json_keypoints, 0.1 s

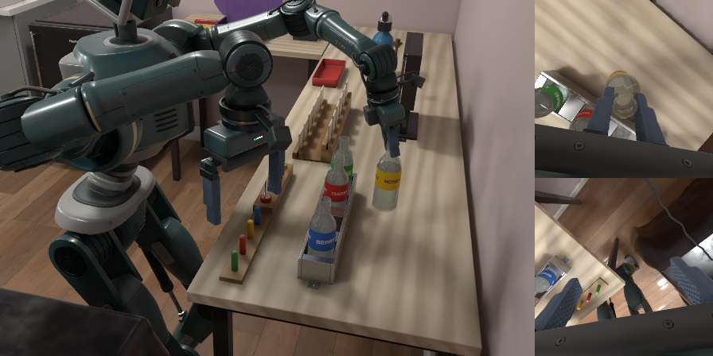R 402 -388 344, 0 0 -100, -50 -86 0, 110. L 592 109 217, 24 11 -96, 40 -92 0, 25. Base. Camera 604 -1051 773, -22 84 -49, 97 26 2
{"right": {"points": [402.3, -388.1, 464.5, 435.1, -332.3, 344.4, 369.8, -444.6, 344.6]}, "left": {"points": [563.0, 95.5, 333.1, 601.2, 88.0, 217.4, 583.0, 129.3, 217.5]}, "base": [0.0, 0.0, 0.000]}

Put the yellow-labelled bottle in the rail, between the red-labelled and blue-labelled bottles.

{"right": {"points": [402.2, -388.1, 464.5, 435.1, -332.3, 344.4, 369.7, -444.7, 344.7]}, "left": {"points": [523.1, 63.6, 342.3, 556.0, 67.0, 226.4, 547.6, 86.0, 226.5]}}
